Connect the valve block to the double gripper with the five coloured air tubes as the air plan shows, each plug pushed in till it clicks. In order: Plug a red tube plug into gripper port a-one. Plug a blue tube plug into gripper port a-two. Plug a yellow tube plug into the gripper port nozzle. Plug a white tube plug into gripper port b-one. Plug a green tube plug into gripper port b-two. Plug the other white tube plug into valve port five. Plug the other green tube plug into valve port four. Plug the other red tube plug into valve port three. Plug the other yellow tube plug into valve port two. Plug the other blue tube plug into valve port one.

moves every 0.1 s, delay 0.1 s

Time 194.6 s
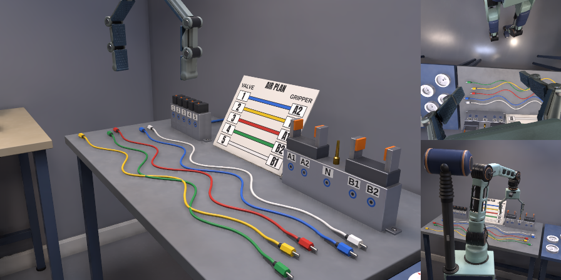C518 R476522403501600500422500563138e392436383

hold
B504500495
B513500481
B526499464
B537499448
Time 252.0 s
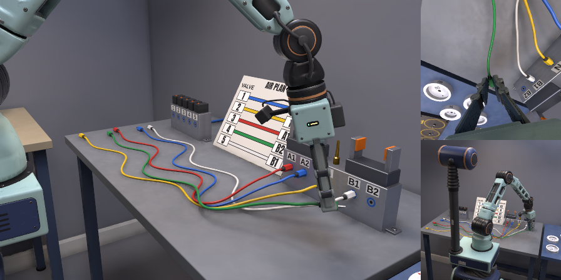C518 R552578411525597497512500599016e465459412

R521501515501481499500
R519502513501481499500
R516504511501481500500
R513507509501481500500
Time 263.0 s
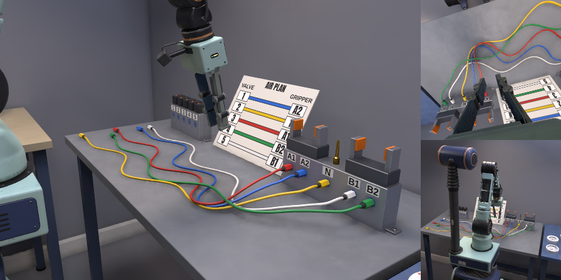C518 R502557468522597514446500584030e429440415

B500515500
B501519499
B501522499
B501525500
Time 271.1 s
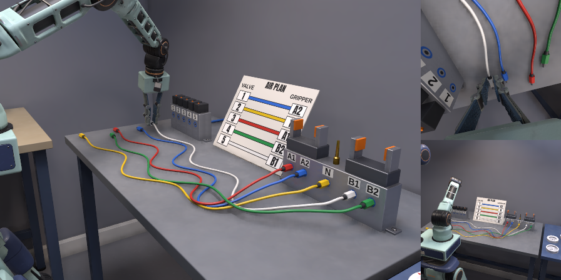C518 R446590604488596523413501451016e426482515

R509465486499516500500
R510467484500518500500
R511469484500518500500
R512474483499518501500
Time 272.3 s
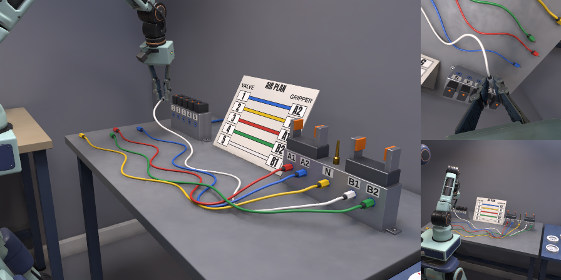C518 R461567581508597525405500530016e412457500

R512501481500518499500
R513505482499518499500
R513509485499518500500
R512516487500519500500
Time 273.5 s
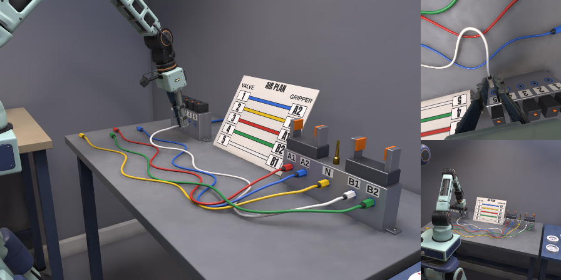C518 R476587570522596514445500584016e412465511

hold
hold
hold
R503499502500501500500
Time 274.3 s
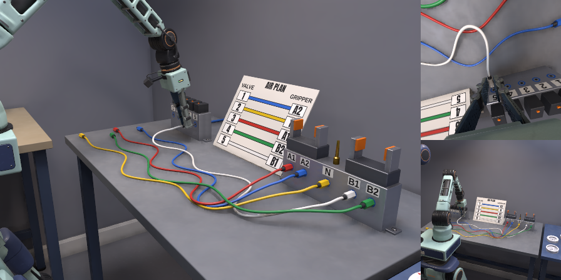C518 R479586571522596514447500585016e414466512

R507500504
R505500503
hold
hold
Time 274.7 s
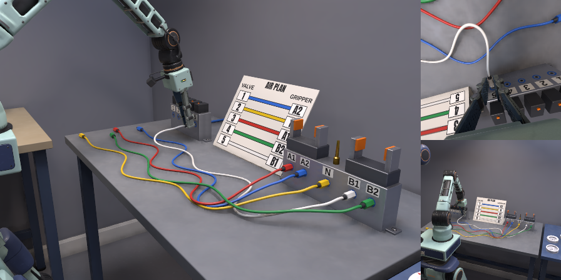C518 R480587572522597514447500585016e415468513

hold
R505500503
R509500505
R510500506
R511500507
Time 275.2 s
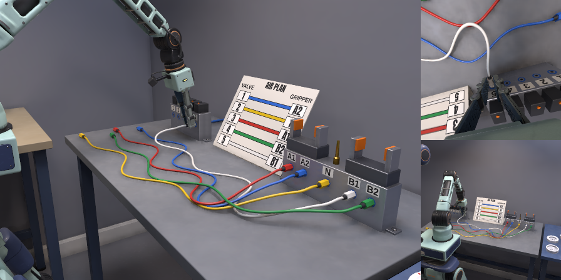C518 R481586573521597513447500585016e416469513

R511500507
R510500506
hold
R508500505
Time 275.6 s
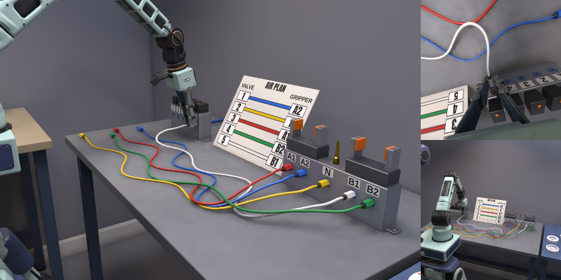C518 R482586574521597513447500585016e417470514

R503500502
R498500498
R497499498
R497499498
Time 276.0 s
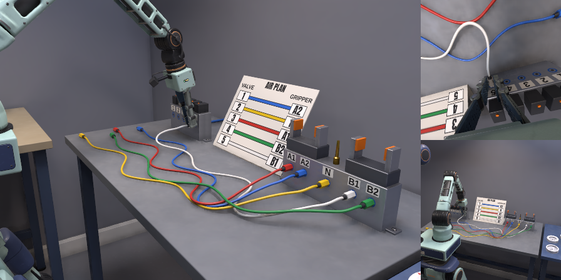C518 R482587573523596514447500585016e415468513

hold
hold
R499499500500500500500
hold
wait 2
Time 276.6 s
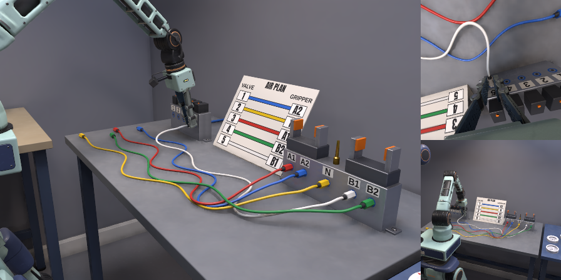C518 R482587573523596514447500585016e415469513

R500500500
hold
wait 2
R500500500500500500514
hold
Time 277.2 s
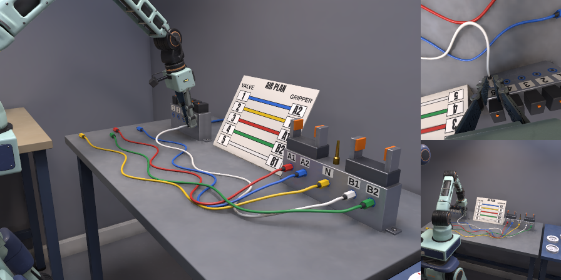C518 R482587573523596514447500585016e415469513

hold
hold
hold
hold
R498494499
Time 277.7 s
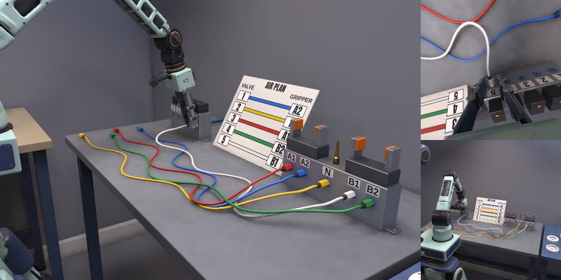C518 R482587573523596514447500585030e415469513

R495488498500499501500
R490482498500496501500
R486479499500492500500
R480482502500488500500
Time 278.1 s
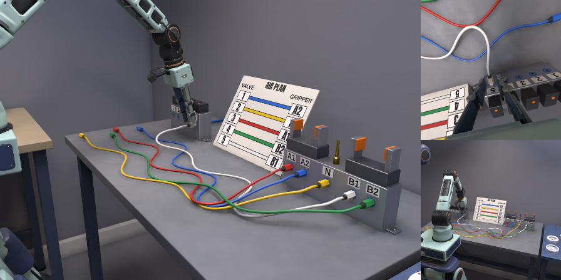C518 R479581573521596515443500582030e413463509

R475487504500484500500
R473491504499482500500
R472492504499482500500
R471495504500482501500
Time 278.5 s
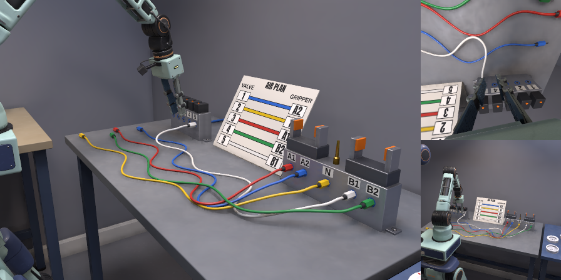C518 R469575574518596519425501567030e410458504

R470498503500481501500
R470499503500481501500
R469500504500482500500
R470500504500482500500
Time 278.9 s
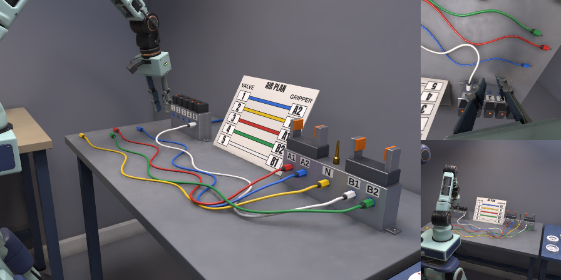C518 R456574576512596524410500543030e408455500

R469501503500482501500
R469501503500482501500
R469500503500482500500
R468500503500482500500
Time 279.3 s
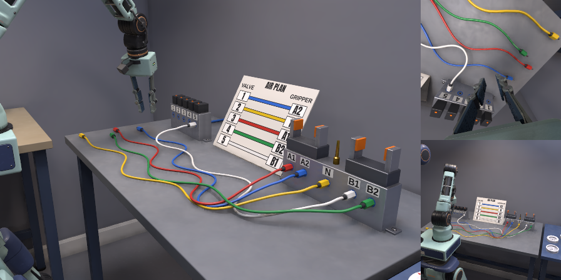C518 R442575578505596526402501518030e407453498

R469501503500482501500
R470501503500482501500
R470502503500482501500
R470502503500483500500
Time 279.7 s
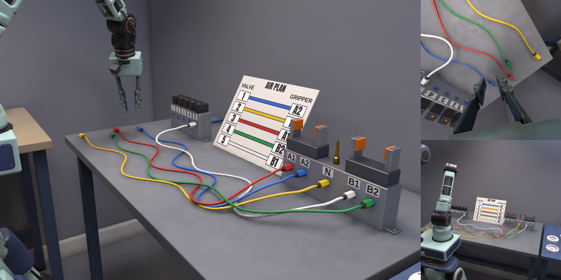C518 R429575579498596526400501490030e408452497

R472505502500483500500
R475510502500483501500
R480516502500485501500
R488524502500488500500
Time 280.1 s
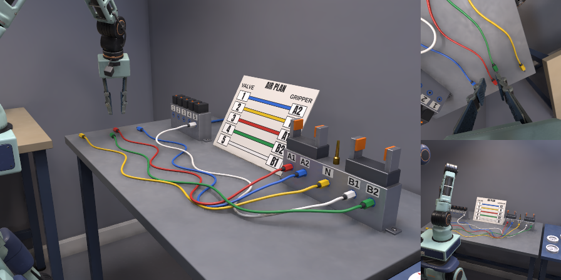C518 R417578581491597525406500465030e410455499

R493528501500490500500
R498523500500494500500
R500515500500497500500
R500507500
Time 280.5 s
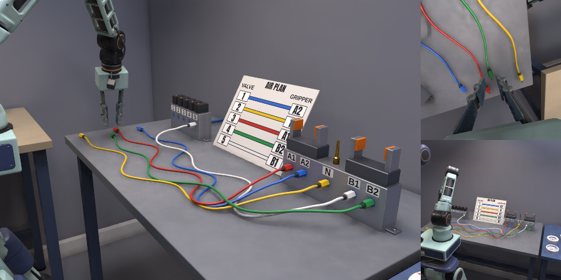C518 R415589581488597523411500454030e414460503

hold
hold
R499504500
R499510501500500500497
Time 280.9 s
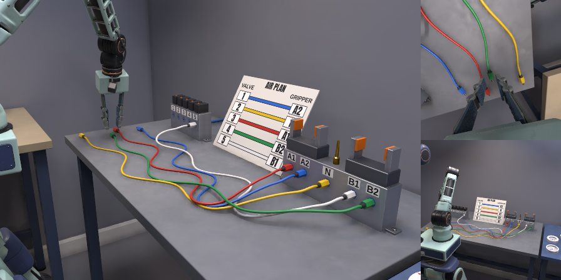C518 R415590581488597523412500453030e414461504

R498516502
R499518503
R499517501
R500512500
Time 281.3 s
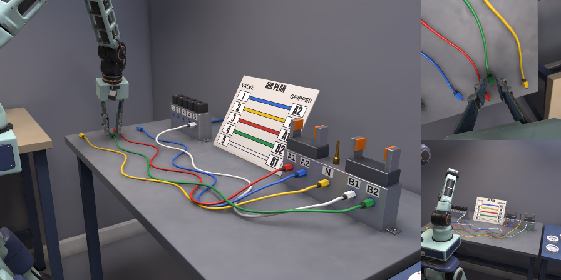C518 R414597582488597523412500453027e416465508

R500506499
hold
hold
R500501500500499500473
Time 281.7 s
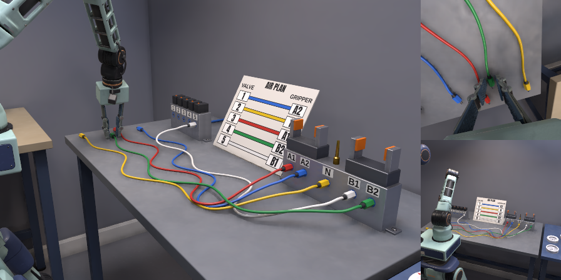C518 R414599582488597523412500453027e416465508

hold
hold
hold
R500500500
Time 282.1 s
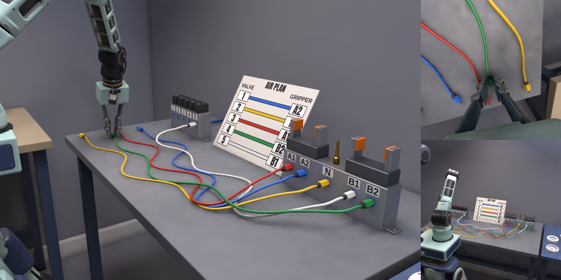C518 R414599582488597523412500453016e417466508

hold
hold
hold
R500494500
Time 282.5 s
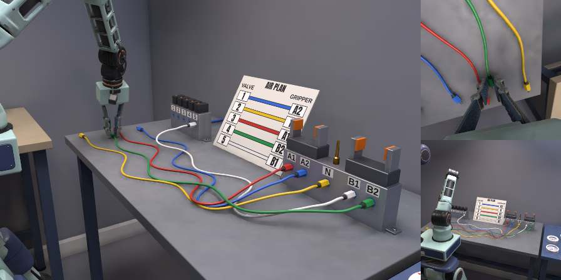C518 R414599582488597523412500453016e417466508

R501487500500501500500
R506476500500505500500
R511469500500509501500
R518466500500514501500
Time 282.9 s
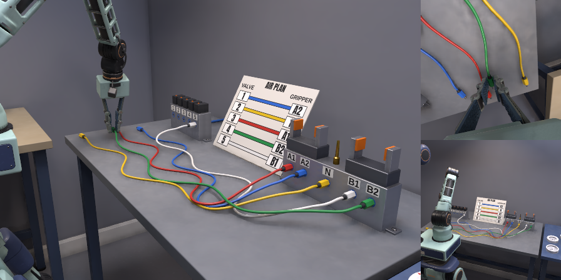C518 R416590582489596524409500459016e414460504

R524470500499517500500
R526473499499518500500
R526475500500519500500
R528480499500520500500
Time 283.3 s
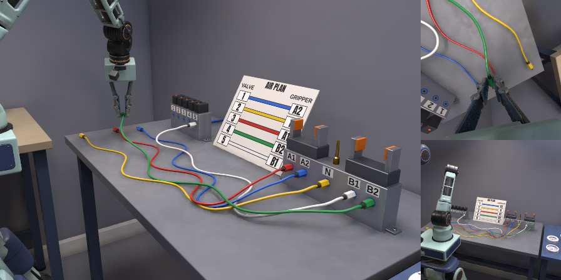C518 R427577581496596526401500485016e409454499

R528485499499519500500
R529490499500519499500
R529493498500519499500
R530496498500519500500
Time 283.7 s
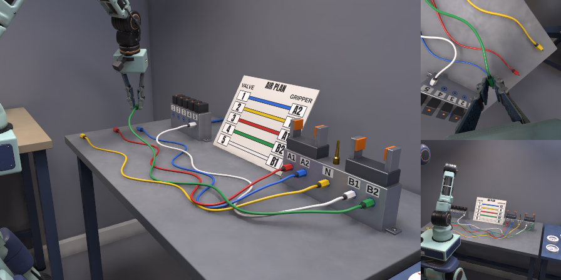C518 R440572580504597526401500514016e407453498

R530498498499519500500
R531500499500519499500
R530500499500520499500
R529502498500520500500
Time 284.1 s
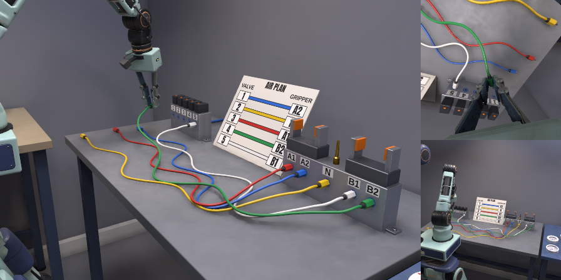C518 R453572579510597524409500542016e407455501

R526505497500519500500
R523509497500519499500
R519512497500519499500
R515517496499519499500
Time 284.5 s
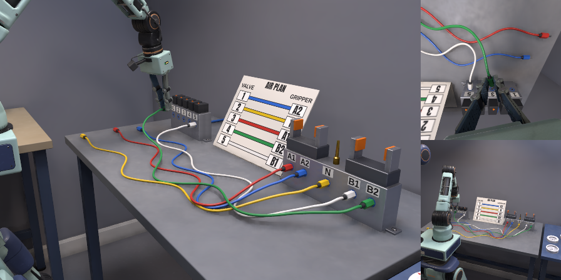C518 R463575578517597520425499566016e408458507

R513520496499519500500
R513522499500517500500
R514521502500514499500
R513516503500509499500
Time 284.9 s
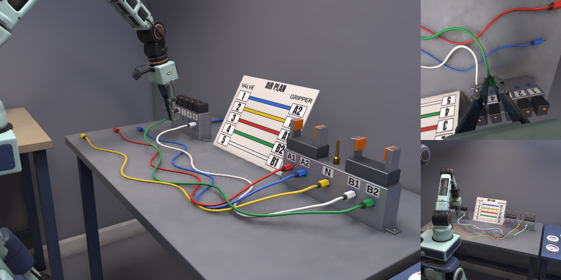C518 R469584577521597514444500583016e408464514

R510509505
R506504502
hold
R500500500
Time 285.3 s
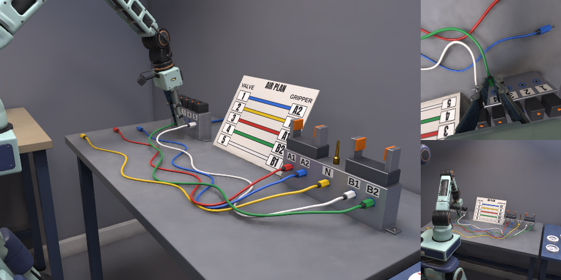C518 R472587578522597514447500585016e410467516

R500499500500501500500
R500500500
R499500500500500500500
R500500500
R502500502
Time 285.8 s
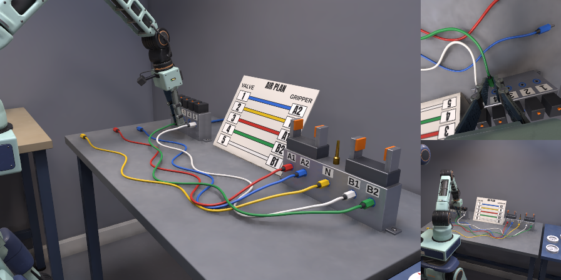C518 R472587579522597514447500585016e410467516

R505500503500501500500
R506500504
R506500504
R506500504
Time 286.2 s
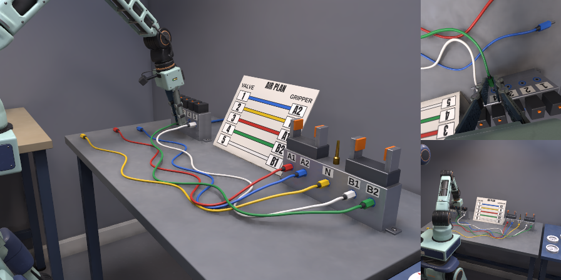C518 R474587580522597513448500585016e411469517

R507500505
hold
hold
hold
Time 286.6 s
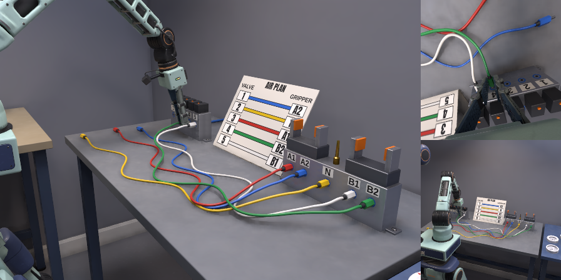C518 R475587581522597513448500585016e412470518

R506500503
R509500505
R510500506
R510500506
